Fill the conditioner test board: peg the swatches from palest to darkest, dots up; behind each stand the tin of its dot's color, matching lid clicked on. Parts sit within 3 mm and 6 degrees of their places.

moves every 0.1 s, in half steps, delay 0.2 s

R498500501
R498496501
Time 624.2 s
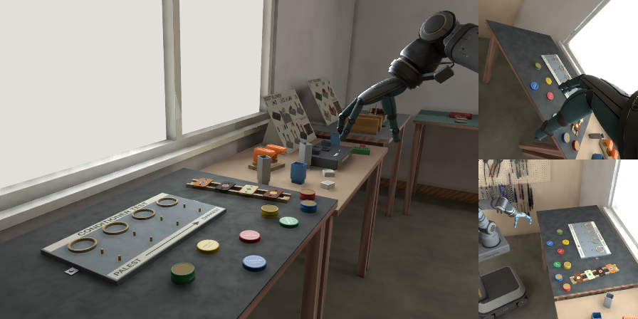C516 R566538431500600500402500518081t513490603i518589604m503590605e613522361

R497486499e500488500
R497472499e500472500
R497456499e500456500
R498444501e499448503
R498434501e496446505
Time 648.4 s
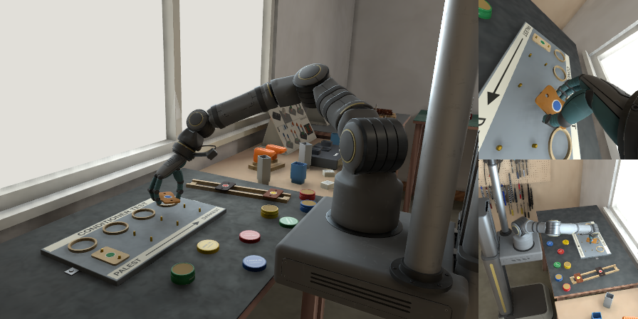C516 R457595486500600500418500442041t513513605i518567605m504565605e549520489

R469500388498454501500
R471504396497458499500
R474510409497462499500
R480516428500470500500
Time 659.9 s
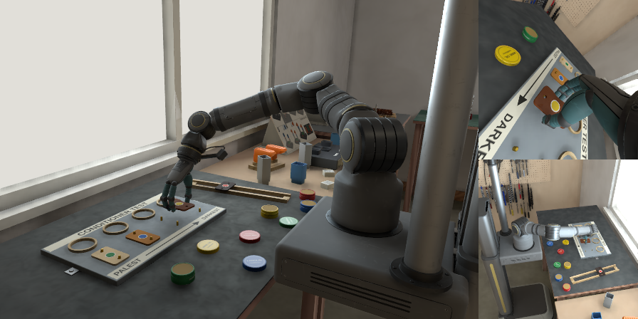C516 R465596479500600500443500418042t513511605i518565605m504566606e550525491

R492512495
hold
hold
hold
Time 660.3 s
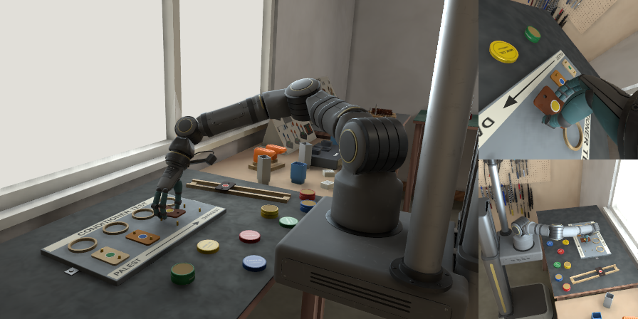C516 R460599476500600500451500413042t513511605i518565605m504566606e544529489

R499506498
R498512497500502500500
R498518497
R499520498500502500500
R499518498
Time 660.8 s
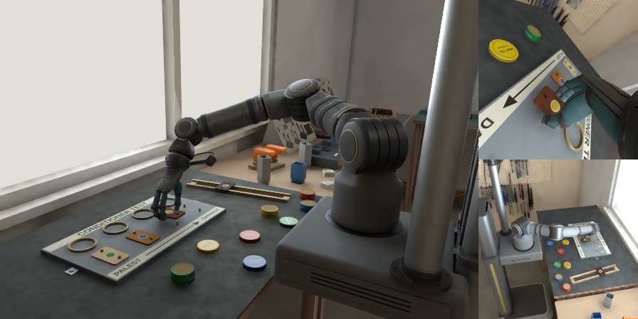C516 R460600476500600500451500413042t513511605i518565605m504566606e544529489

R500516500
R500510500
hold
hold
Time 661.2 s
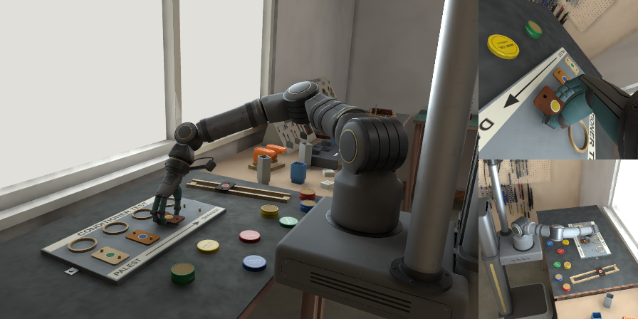C516 R460604475500600500450500413042t513511605i518565605m504566606e543531490

hold
Rt500501500i500499500
Rt500501500i500499500
Rt500499500i500501500m500501500
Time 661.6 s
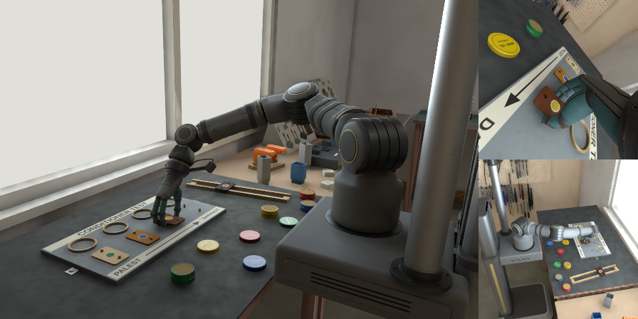C516 R460604476500600500450500413042t513511605i518565605m504566606e543531490

Rt500498500i500502500m500502500
Rt500497500i500503500m500503500
Rt500497500i500504500m500504500
R500500500t500495500i500507500m500508500
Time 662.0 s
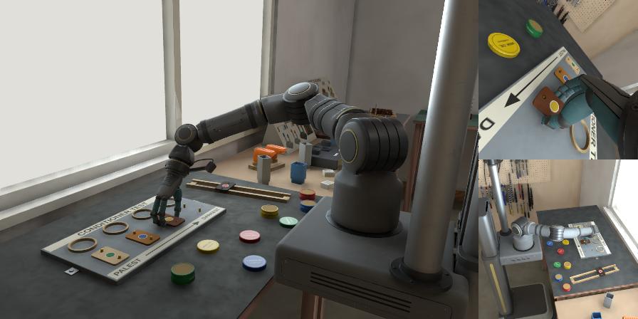C516 R460604476500600500450500413044t513510605i518566605m503567606e543531490

Rt500497500m500508500
Rm500507500
Ri500501500m500505500
R500494500m500503499
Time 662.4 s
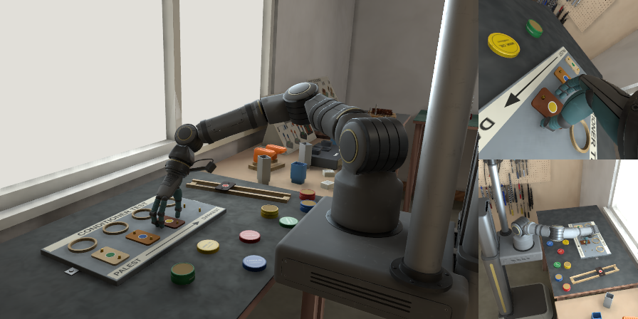C516 R460604476500600500450500413055t512506605i518573605m503574605e543531490

R500484500
R504470507500504500500m500498500
R509454520500512500500m500497501
R518452538500524500500e536458502
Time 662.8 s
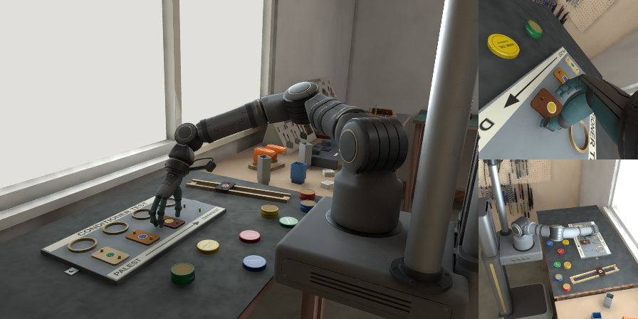C516 R460603475500600500450500413057t512505605i518573605m503577605e544531490

R527460558500536500500m500498500
R536478572500544500500
R540488579500548500500
R542496582500548500500
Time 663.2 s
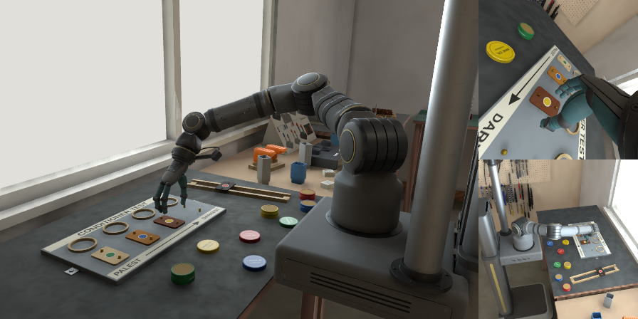C516 R463596482500600500438500421056t512505605i518573605m503574605e548525490

R542498582500548500500
R542500582500548500500
R539500581500550500500
R539500581500550500500
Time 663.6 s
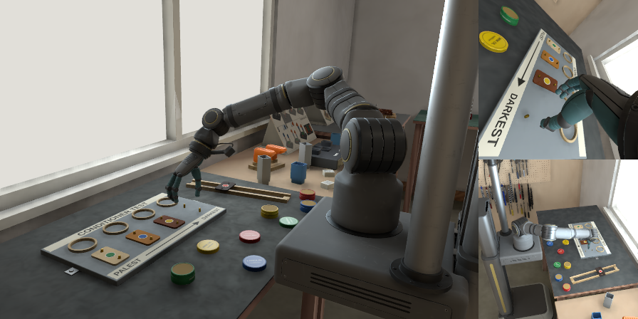C516 R470595495500600500419500441056t512505605i518573605m503574605e558521491

R539500581500550500500
R542500582500550500500
R541498580500548500500
R541500580500548500500
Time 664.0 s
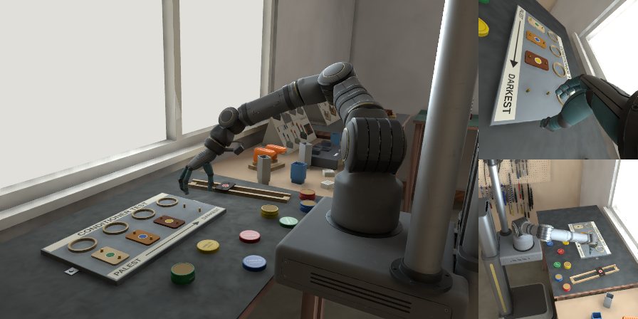C516 R476595508500600500406500466056t512505605i518573605m503574605e565519491

R539500581500548500500
R539500581500550500500
R540500583502550499500
R541500580502550499500
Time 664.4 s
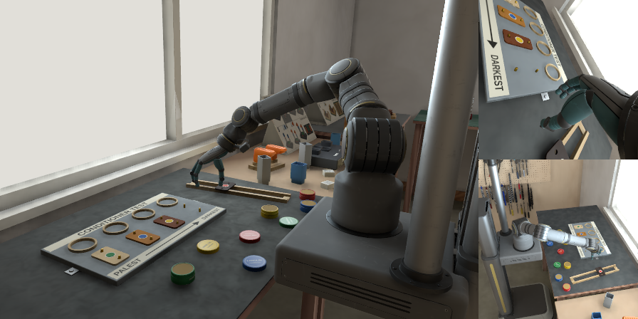C516 R483595522500600499400500493056t512505605i518573605m503574605e569516490

R538500580502548499500
R537504574500546500500e490486494
R533508567500540500500
R526514552500532500500
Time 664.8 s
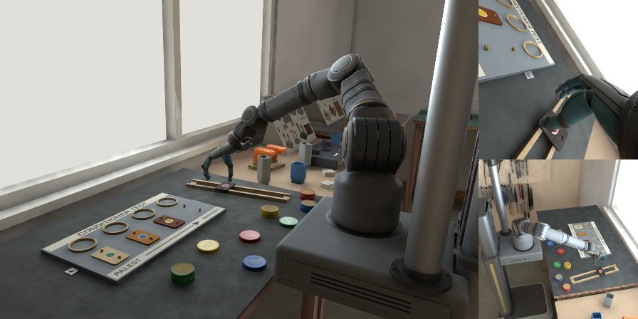C516 R490596535500600500402500521056t512505605i518573605m503574605e570514489

R517518536502522499500
R509518520502512499500
R503514510
hold
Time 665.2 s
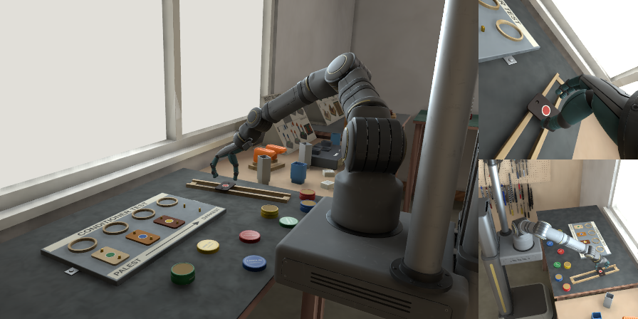C516 R494598543500600500407500538056t512505605i518573605m503574605e569513489

hold
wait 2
R499504498
R498510497
R498522497
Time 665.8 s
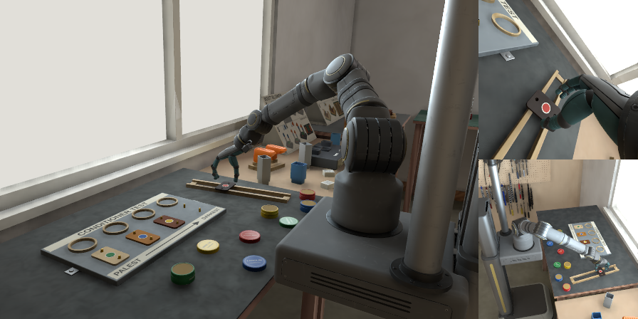C516 R494599544500600500408500539056t512505605i518573605m503574605e568514489

R498530497
R499532498
R500526500
hold
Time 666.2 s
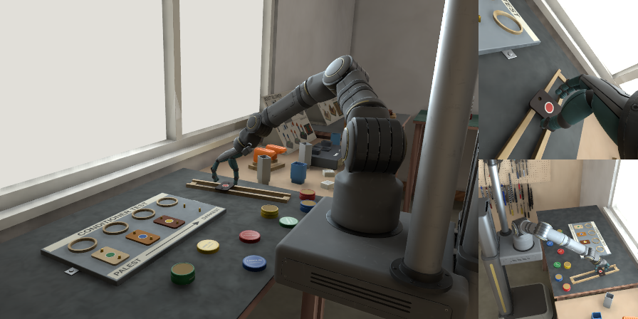C516 R494602544500600500408500539056t512505605i518573605m503574605e568515490

hold
hold
hold
Rt500503500i500495500m500495500
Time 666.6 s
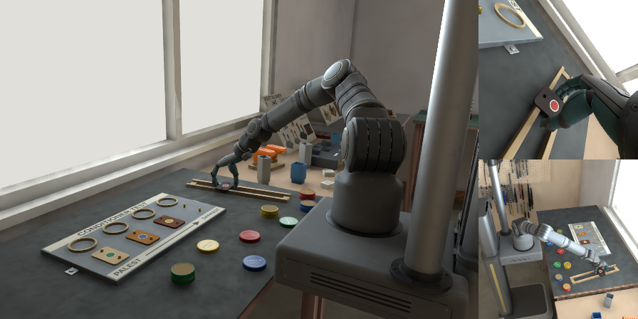C516 R494605544500600500408500539056t512505605i518573605m503574605e567517490

hold
Rm500495500
Rt500503500i500497500m500496500
Rt500503500
hold
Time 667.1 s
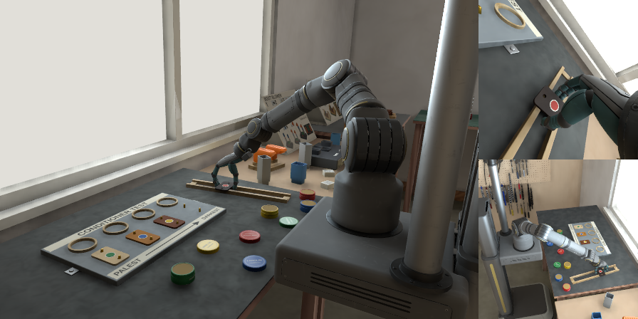C516 R494605544500600500408500539048t513508605i518569605m504569605e567517490

Rt500500499
Rt500501500i500498500m500499500
R500494500t500502500
R499484498i500498500
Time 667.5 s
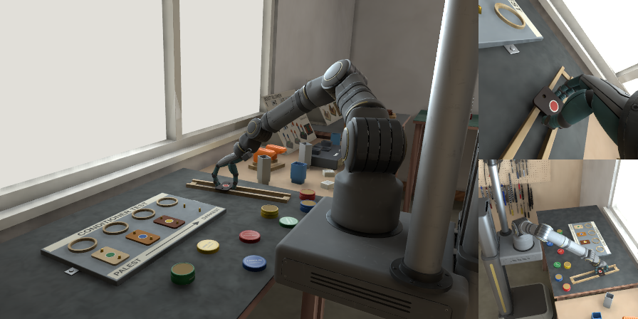C516 R494605544500600500408500539045t513510605i518567605m504567605e567517490

R497468495500496500500i500498500m500498500
R493450488500488500500t500502500i500497500
R487446475500478500500m500498500
R482456462500466500500
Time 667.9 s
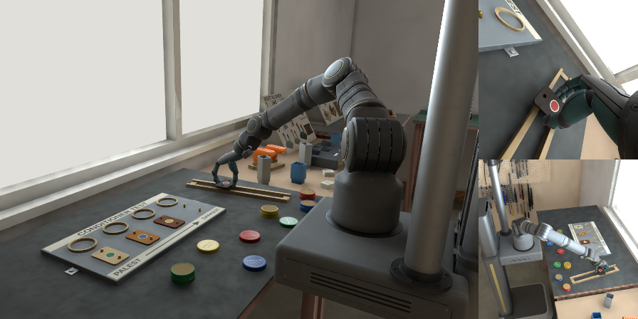C516 R494602543500600500408500538042t513511605i518566605m504566605e568516490

R478474450498458501500i500499500
R475490445498452501500
R475496445498450501500t500501500
R475498445500450500500
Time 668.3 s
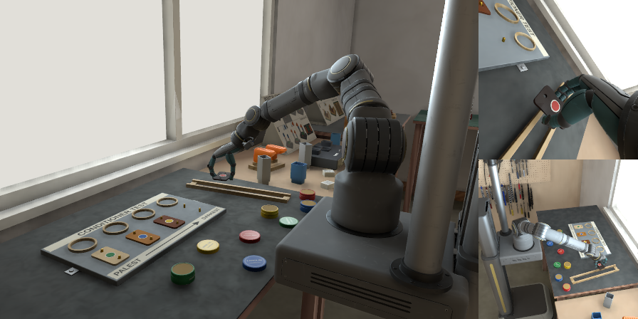C516 R491596537500600500402500520041t513511605i518564606m504565605e570514489

R475498445500450500500
R475500445500450500500
R475500445500450500500
R473500446500450500500e476518507
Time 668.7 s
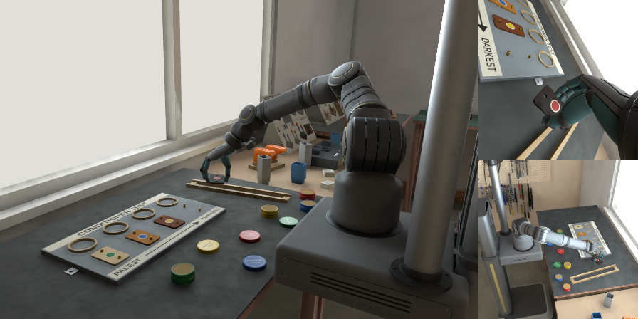C516 R487596528500600500400500492041t513511605i518564606m504565605e571518491

R472500445500450500500
R474500444499450498500i500500499
R474500444497450499500
R475500445498450501500
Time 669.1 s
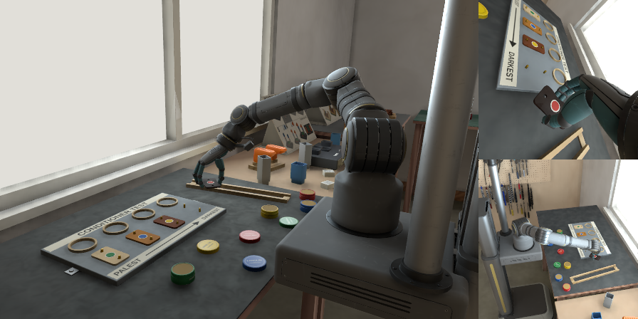C516 R482596519500600501407500464041t513511605i518564606m504565605e568522492

R475500445498450501500
R475500445500450500500i500500501
R475500445500452500500
R475500445500452500500
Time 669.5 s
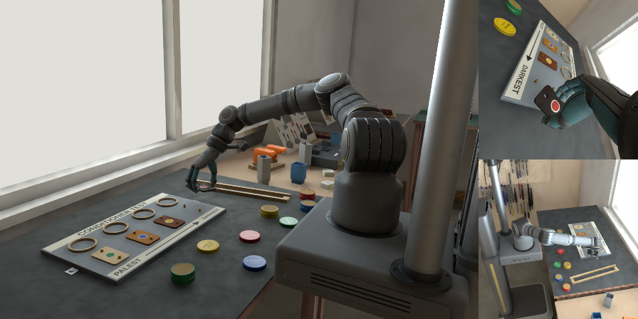C516 R478596510500600500421500439042t513511605i518565605m504565605e563525493

R478504450500456500500i500499500
R478508455500458500500e451504492
R484516465500468500500e457498491
R487520475500478500500e465500493
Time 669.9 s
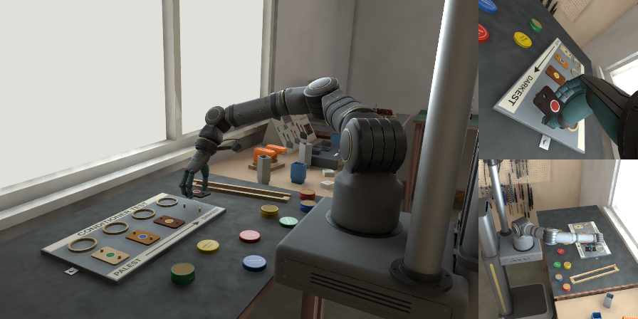C516 R474596501500600500440500420042t513511605i518565606m504565605e557528493

R495518487500488500500e482506497
R499512494e491508501
Re498504501
hold
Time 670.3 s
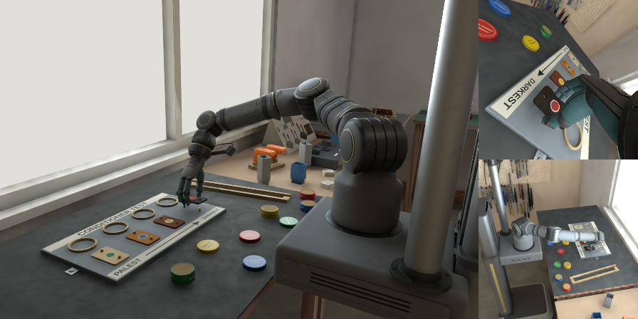C516 R472599497500600500450500413042t513511605i518565606m504565605e551528492

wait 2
R497506499500498500500
R497512499500496500500
R496518498500494500500
R499520498
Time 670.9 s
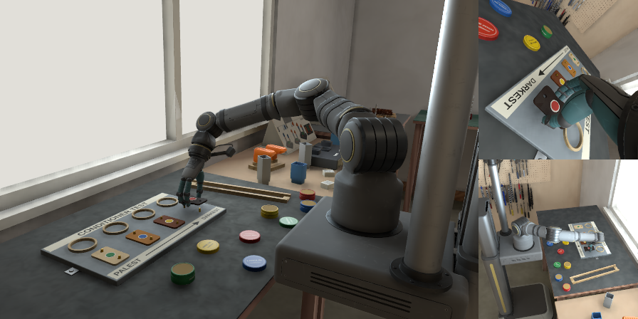C516 R472600497500600500451500413042t513511605i518565606m504565605e551529492

R500520500
R500516500
R500512500
hold
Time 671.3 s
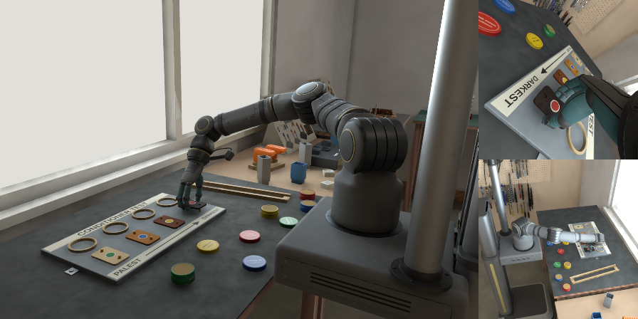C516 R472603497500600500453500412042t513511605i518565606m504565605e549531492

hold
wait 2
Rt500501500
Rt500499500i500501500m500501500
Rt500498500i500502500m500502500
